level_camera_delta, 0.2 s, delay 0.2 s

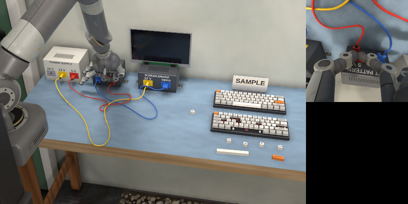R -184 941 1484, 8 93 37, -99 6 9, 0, tips 0 -9 173, 30 126 155, 0 10 174, -30 122 159. Camera 1822, 0 58 81, 100 0 0

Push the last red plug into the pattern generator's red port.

R505498492517493508500t500510495i500500500m500487494r500504496
